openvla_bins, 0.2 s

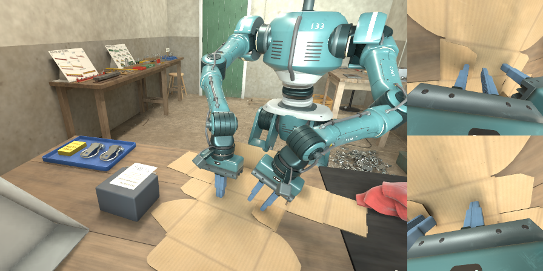R 48 163 689, 0 92 39, -85 -21 48, 0. L 143 172 630, -36 75 56, -77 -57 27, 28. Base. Camera 442, 1 -91 -40

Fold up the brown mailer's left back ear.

128 128 128 128 128 128 0 128 127 128 128 128 128 65 128 128 128
